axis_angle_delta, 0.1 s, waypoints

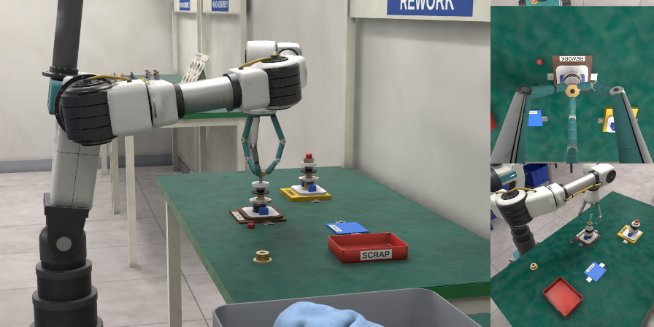R 511 186 122, 0 0 -100, 53 85 0, 24, tips 0 -18 199, 17 9 199, -16 10 199. Camera -47 -1779 533, 25 95 -19, 97 -26 0

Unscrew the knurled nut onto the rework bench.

position: 1.6 -0.4 3.0; rotation: 0.00 0.00 -1.00 5.7; gripper: 1.0; thumb: 0.0 0.8 -0.3; index: -1.0 -0.5 -0.3; middle: 1.1 -0.5 -0.3
